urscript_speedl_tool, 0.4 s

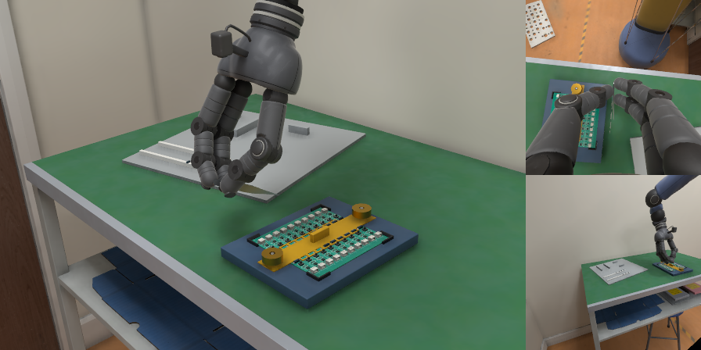R -60 310 684, -36 88 -32, -68 -2 73, 0, tips 0 -11 177, 15 10 178, -15 11 178. Camera 1189, -2 41 91, 100 5 0

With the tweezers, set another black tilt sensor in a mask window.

speedl(in_tool([-0.045, 0.219, -0.017, 0.06, -0.17, -0.13]), a=5)
rq_move(255)
set_thumb([0.000, 0.000, 0.000])
set_index([0.000, 0.000, 0.000])
set_middle([0.000, 0.000, 0.000])
